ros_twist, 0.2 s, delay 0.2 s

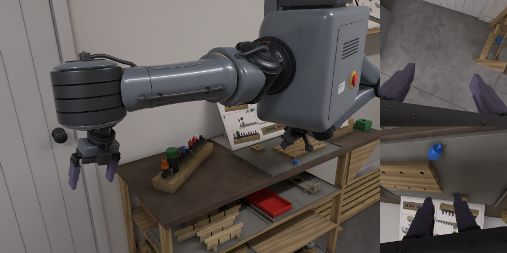R 218 -413 107, 48 -46 -74, 37 88 -30, 34. L 406 433 269, 31 16 -94, -15 -97 -21, 94. Base. Camera -290 824 692, 61 -71 -36, -77 -64 -5

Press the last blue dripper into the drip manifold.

right_twist: {linear: {x: -0.062, y: -0.027, z: -0.057}, angular: {x: 0.36, y: -0.42, z: -1.38}}
right_gripper: {position: 0.034}
left_twist: {linear: {x: 0.000, y: 0.000, z: 0.000}, angular: {x: 0.00, y: 0.00, z: 0.00}}
left_gripper: {position: 0.094}
cmd_vel: {linear: {x: 0.000, y: 0.000}, angular: {z: 0.00}}
